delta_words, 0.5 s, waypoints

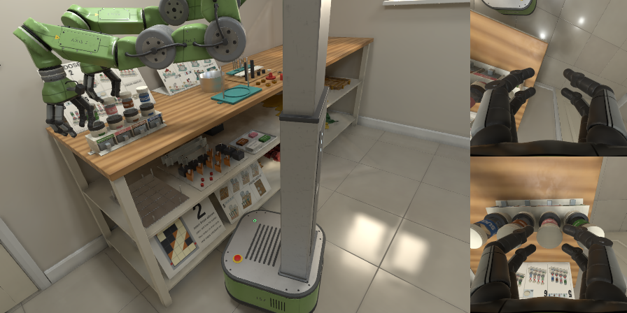R -506 297 966, 2 100 0, -66 1 -75, 45, tips 18 -31 147, 18 30 146, -18 31 147, -18 -31 147. L -508 315 734, 0 100 0, -37 0 -93, 45, tips 19 30 146, 18 -30 147, -18 -30 146, -18 31 146. Base. Camera 1333, -5 53 85, 100 9 0

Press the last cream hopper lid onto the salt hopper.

R right 82 up 30 away 98 ccw 9 close 1t500500500i500500500m500500500r500500500 L right 0 open 1t500500500i500500500m500500500r500500500 B500500500
